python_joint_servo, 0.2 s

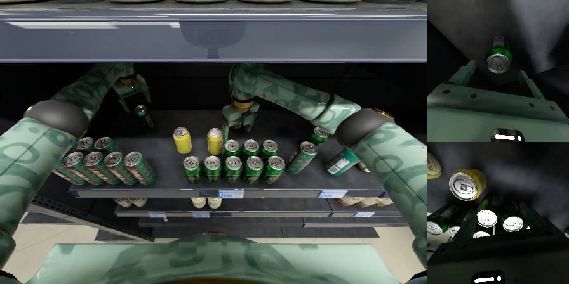R joints 74 22 -72 91 121 -128 -97, 454 -87 143, -1 -1 -100, 48 -88 0, 92. L joints 76 20 -48 35 79 -111 -92, 636 343 140, 15 15 -98, -71 71 0, 92. Torso joints 691. Base. Head 0 50. Camera 88 -1 525, 64 0 -77, 0 -100 0
right.servo_j([1.298, 0.379, -1.260, 1.590, 2.119, -2.238, -1.696])
right.gripper.move(0.092)
left.servo_j([1.326, 0.350, -0.846, 0.620, 1.379, -1.940, -1.608])
left.gripper.move(0.092)
torso.move(0.691)
base.move(0.000, 0.000, 0.000)
head.move(0.000, 0.873)

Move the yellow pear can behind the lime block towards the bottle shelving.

right.servo_j([1.325, 0.237, -1.283, 1.437, 2.069, -2.190, -1.601])
left.servo_j([1.323, 0.351, -0.846, 0.625, 1.380, -1.944, -1.604])
head.move(-0.002, 0.872)
